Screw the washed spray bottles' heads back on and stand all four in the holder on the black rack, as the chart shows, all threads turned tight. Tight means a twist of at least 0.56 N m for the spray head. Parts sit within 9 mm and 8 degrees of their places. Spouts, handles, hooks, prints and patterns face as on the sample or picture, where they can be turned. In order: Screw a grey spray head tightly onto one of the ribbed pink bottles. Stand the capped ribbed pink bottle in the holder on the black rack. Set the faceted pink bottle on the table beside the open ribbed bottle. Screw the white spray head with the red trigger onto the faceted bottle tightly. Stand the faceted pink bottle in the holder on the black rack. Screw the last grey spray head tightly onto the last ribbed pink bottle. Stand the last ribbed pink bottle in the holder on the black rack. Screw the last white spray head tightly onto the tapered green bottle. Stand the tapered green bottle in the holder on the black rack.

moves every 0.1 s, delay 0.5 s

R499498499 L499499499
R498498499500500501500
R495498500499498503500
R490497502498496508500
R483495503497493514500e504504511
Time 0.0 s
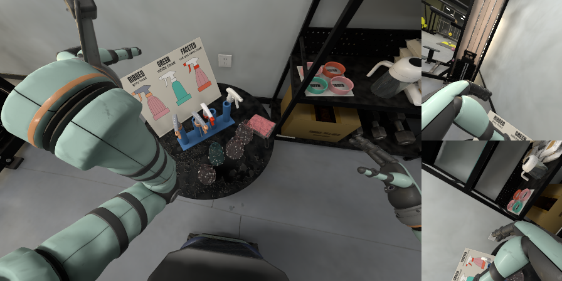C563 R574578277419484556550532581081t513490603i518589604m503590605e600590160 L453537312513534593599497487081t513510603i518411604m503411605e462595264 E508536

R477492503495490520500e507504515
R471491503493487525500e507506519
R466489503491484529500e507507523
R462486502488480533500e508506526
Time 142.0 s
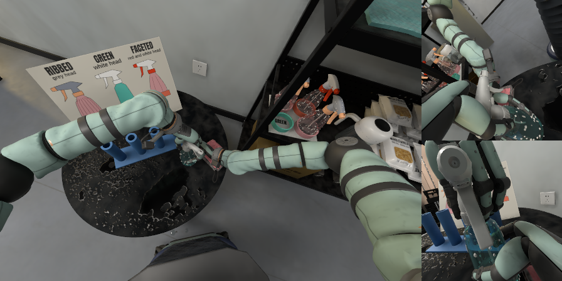C564 R491641300417550477473500596048t513509605i518568605m504572605e590575276 L492621300494600502400494498030t525485604i517442605m503445604e413572258 E488534

L500465499
R500497499 L500456499501499499500t498500500m500502501
R504490499 L495454499502498498500
R510482498 L486458499504495497500
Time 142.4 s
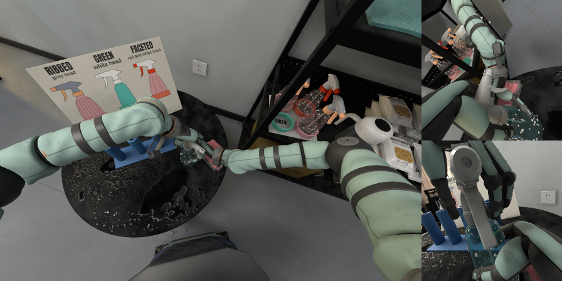C564 R491641300417550476473500596048t513509605i518568605m503573605e590575276 L492619300493600501403494477055t517494604i518426605m503426605e411571257 E488534

R518477498500502500500m501484497 L472468498509488494500e468494480
R526475498500505500500 L459478497513482491500e457505464
R538477497500510500500 L454484497514481489500
R549481496500514500500 L456488497514482490500
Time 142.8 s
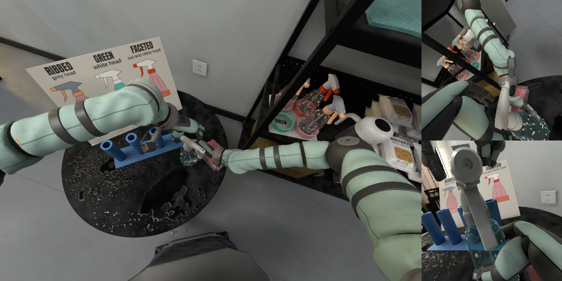C564 R492639300417550476473500596048t511510605i518568605m503573605e591573276 L491602300495600502403495474055t513494604i518427605m503427605e407562260 E488534

R556482496501517501500 L466491498511485492500
R560483496500518501500t506541486 L477494498508489495500
R561484496500519500500 L488497499504494498500
R560483496500519500500
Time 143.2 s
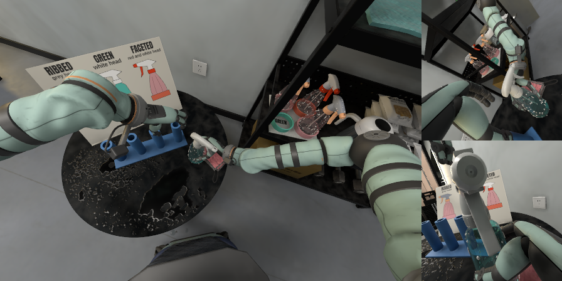C564 R504630300415551484481500598048t510510604i518568605m504573605e602563274 L476591300505598519413514454055t513494604i518427605m503427606e390561246 E488534

R560483496500518501500e522469476
R560483496500518501500t507541486m499484497
R560482497501519500500
R560483497501519500500
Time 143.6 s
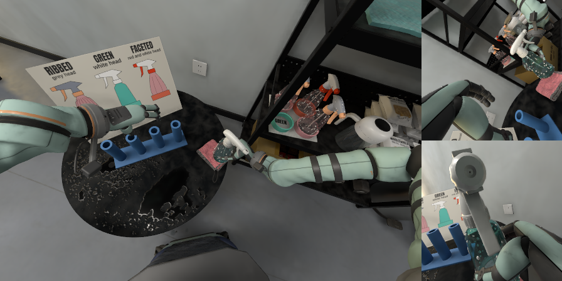C564 R530623299414551508509500600048t510510604i518568605m504573605e619553262 L465588300509594533423527442055t513494604i518427605m503427606e381562234 E488534

R558484499500518500500
R553485504500517500500
R545487512500515500500 L499498499
R535490520500513500500
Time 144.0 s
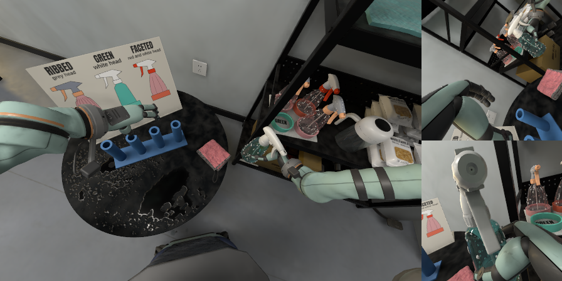C564 R557615298420550531536500593048t512510605i518568605m503573605e627538251 L465588300509594533423527442055t513494604i518427605m503427606e381562234 E488534

R525493527501510500500
R517495534501508500500
R511496541500507500500
R506497545500505500500
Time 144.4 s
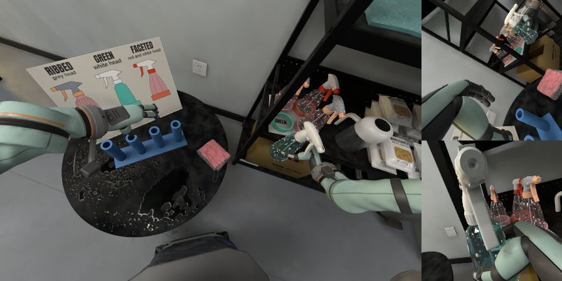C564 R580609301430550550558500581048t513510605i517568605m503573605e630526243 L465588300509594533423527442055t513494604i518427605m503427606e381562234 E488534

R503498545500504500500
R503498542500504499500
R502498533500503499500
R500498522501502500500
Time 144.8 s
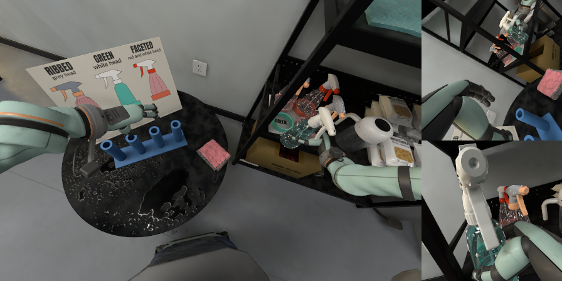C564 R589608316437550559568500573048t513510605i517568605m503573605e629527245 L465588300508594532423527442055t513494604i518427605m503427606e381562234 E488534

R500498511
hold
hold
hold
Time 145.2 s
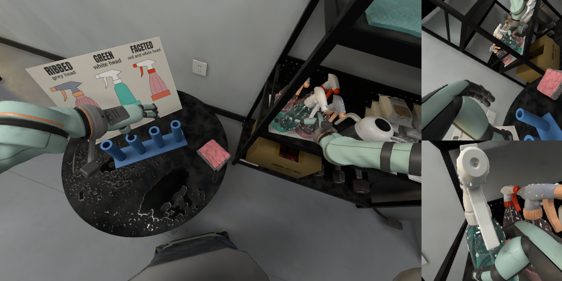C564 R591608334440550562572500569048t513510605i517568605m503573605e627532250 L465588300508594532423527442055t513494604i518427605m503427606e381562234 E488534

R499506498499503499500e496505508
R499513498497505499500
R499514499498504500500 L500499499
R499513499
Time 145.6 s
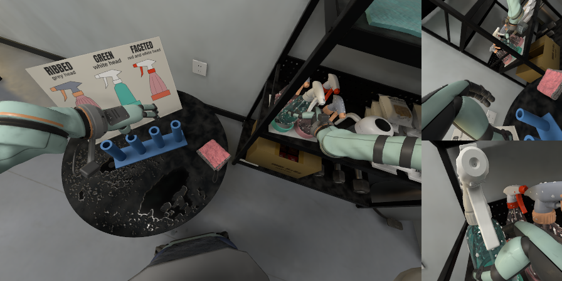C564 R591608337440550563573500569048t513510605i517568605m503573605e627534252 L465588300508594533423527442055t513494604i518427605m503427606e381562234 E488534

R499512499500501500500
R500511499t501532492i500480496m501488498
R500506499t500511499i500493500m500496500
Rt500499500i500501500m500501500
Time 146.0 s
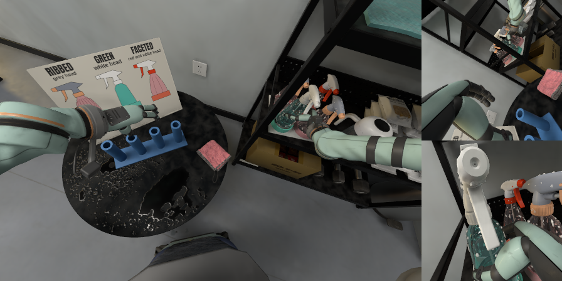C564 R591614337444552565576501565048t513510605i517568605m503573605e625537255 L465588300508594532423527442055t513494604i518427605m503427606e381562234 E488534

hold
Rt500500499i500502500m499502500
Rt500500499i499502500m499502500
Rt500496500i499505500m500505500
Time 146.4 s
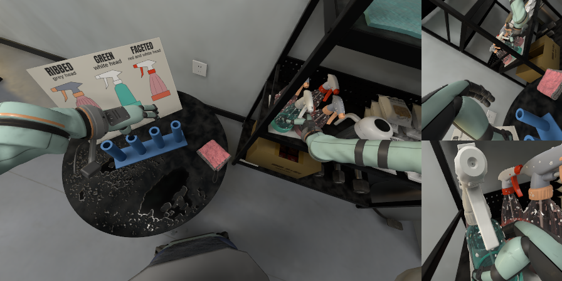C564 R591619338444551565577501564050t513508605i518568605m503573606e624541256 L465588300508594533423527442055t513494604i518427605m503427606e381562234 E488534

Rt499490500i500511500m500511500
Rt499486499i500514499m501514499
Rt499490499i500508500m501512498
Rt500495500i500504500m501505499
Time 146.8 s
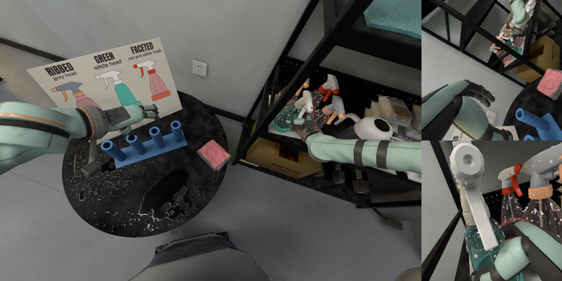C564 R591619338444552565577501564056t514505604i518571605m503576606e624541256 L465588300509594532423527442055t513494604i518427605m503427606e381562234 E488534

Rt500499500m500499500
Rt500501501m500497501
Rm500496501
hold
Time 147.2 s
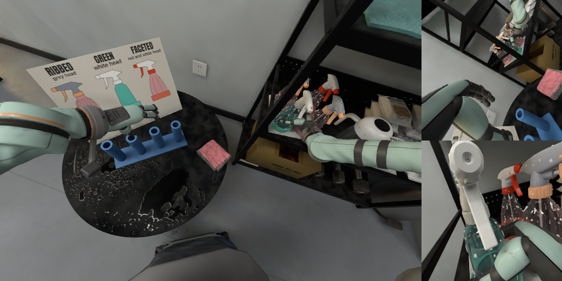C564 R591619337444552565577501564081t513493604i517585605m503590605e624541256 L465588300509594532423527442055t513494604i518427605m503427606e381562234 E488534

Rm500498500
hold
hold
R500500497500503500500
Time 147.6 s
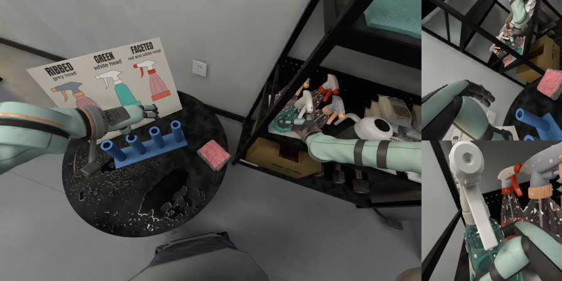C564 R591619337444552565577501564081t513492604i517586605m503588605e624541256 L465588300508594532423527442055t513494604i518427605m503427606e381562234 E488534

R500502496500507500500
R500502496500508500500
R500502495500508500500
R500501493500509500500
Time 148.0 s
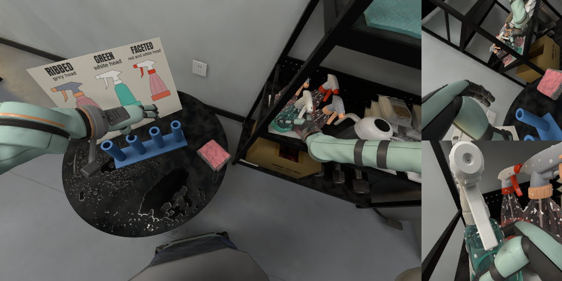C564 R591619337444552565577501564081t513492604i517586605m503586605e624541256 L465588300508594532423527442055t513494604i518427605m503427606e381562234 E488534

R500499492500510500500
R500498492500510500500
R500499492500510499500
R500499492500510499500
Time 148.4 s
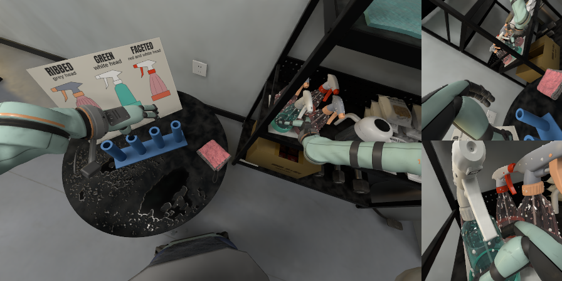C564 R592621336452552571583501555081t513492604i517586605m503586605e624542257 L465588300509594532423527442055t513494604i518427605m503427606e381562234 E488534

R499498492500509500500
R499498492501508500500
R499498490501508500500
R497498483500506500500
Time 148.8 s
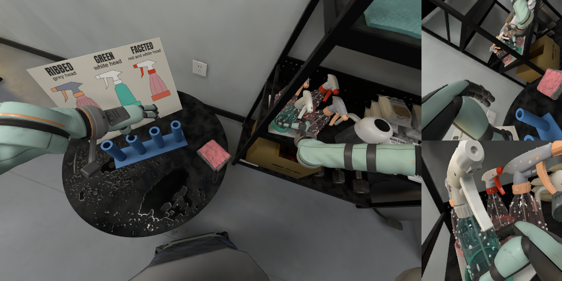C564 R592621333464552577591501542081t513492604i517586605m504586605e623544258 L465588300509594533423527442055t513494604i518427605m503427606e381562234 E488534

R496498475500504500500
R497498471500502500500e501500499
R499497469
R505496468
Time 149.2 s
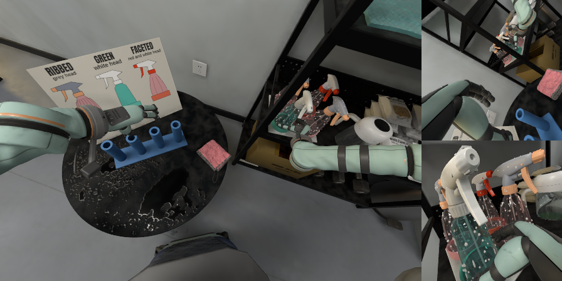C564 R592621329474552582596501530081t513492604i517586605m503586605e622546260 L465588300509594532423527442055t513494604i518427605m503427606e381562234 E488534

R513495466
R522494462
R527492459
R527492460
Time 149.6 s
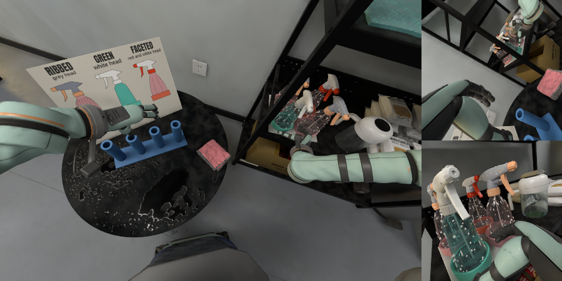C564 R591620317477552582597501526081t513492604i517586605m503586605e623545258 L465588300509594532423527442055t513494604i518427605m503427606e381562234 E488534

R525493464
R519494473
R512495481
R506497490
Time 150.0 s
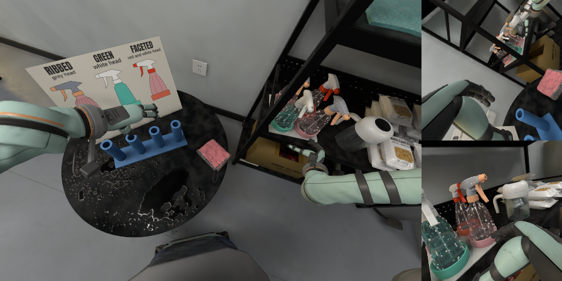C564 R600618300477552582597501526081t513492604i517586605m503586605e628538249 L465588300509594533423527442055t513494604i518427605m503427606e381562234 E488534

R502499497
hold
hold
R505498506500498500500t500498499i501503499m500503500
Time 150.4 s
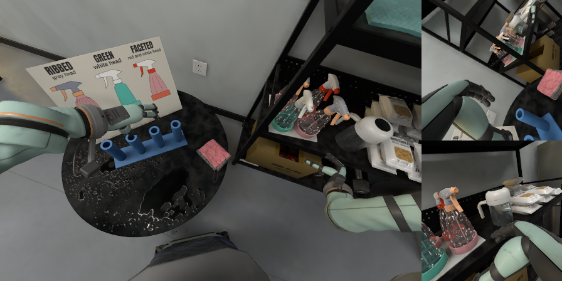C564 R609616288477552582596501526081t513492604i517586605m503586605e630532244 L465588300509594532423527442055t513494604i518427605m503427606e381562234 E488534

R512499514501494500500t500496499i501504499m500504500
R518500522501491500500
R522500527501489500500i500502499
R525500530501488500500
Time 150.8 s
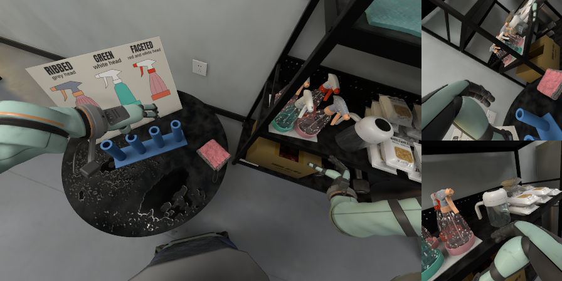C564 R609616287477552582597501526081t513492604i517586605m503586605e630532243 L465588300509594532423527442055t513494604i518427605m503427606e381562234 E488534

R524500531501488500500
R521500530501489499500
R516500529500491499500
R507500527500493500500
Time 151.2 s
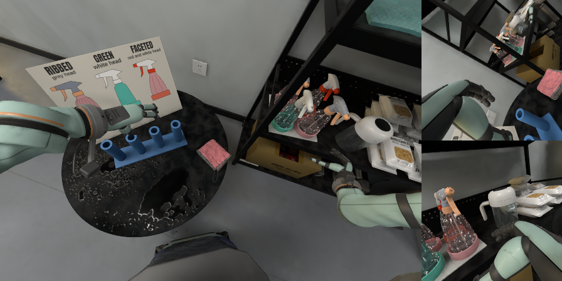C564 R616617297466551579592501538081t513489603i518589604m503590605e630528242 L465588300509594533423527442055t513494604i518427605m503427606e381562234 E488534

R500500525500494500500
R495500524500496499500
R493499523501497499500
R492498519
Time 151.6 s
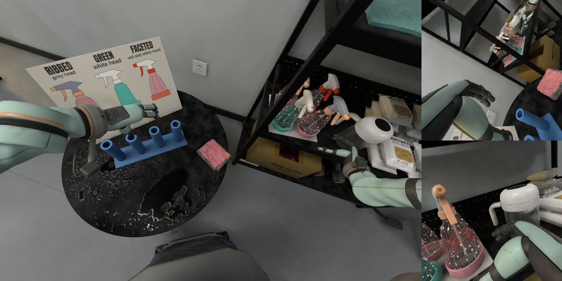C564 R625618310453550573584500554081t513489603i518589604m503590605e630529243 L465588300508594532423527442055t513494604i518427605m503427606e381562234 E488534

R492497515500499500500
R491496512e496502509
R491496512t500503501i500499501m500497500e496503509
R491496512t500508502i500494502m500491500
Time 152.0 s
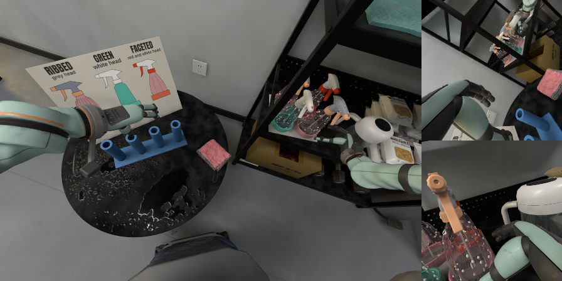C564 R624619321448550569580500560081t513489603i518590604m503590605e629533246 L465588300508594532423527442055t513494604i518427605m503427606e381562234 E488534

R492496510t500512501i500490501m500488500
R495496506t500510501i500490501m500488500
Rt500504500i500489500m500503500
Rt500501500i500496500m501500500
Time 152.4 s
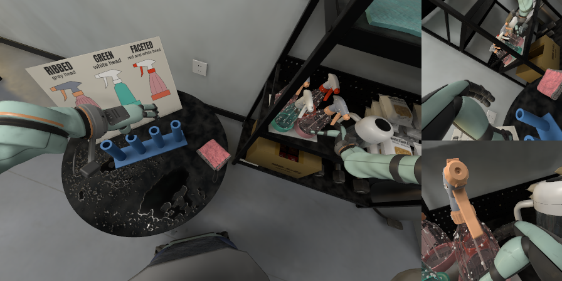C564 R620618328448550569580500560081t513489603i518589604m503589605e628534249 L465588300508594532423527442055t513494604i518427605m503427606e381562234 E488534

Rt501518502i500493501m500494500
Rt502535499i499483501m500487500
Rt503546493i499474498m500484499
Rt503543493i499473498
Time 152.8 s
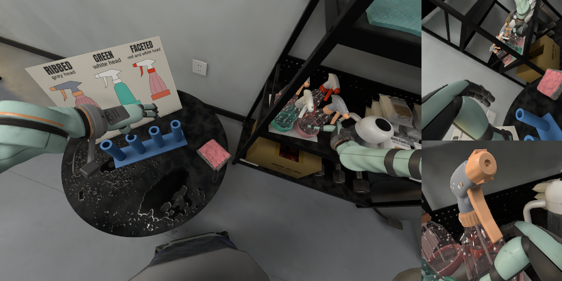C564 R618617331448550569580500560072t512496604i518578605m503582605e628534250 L465588300508594532423527442055t513494604i518427605m503427606e381562234 E488534

Ri499472498m500483499
hold
hold
hold
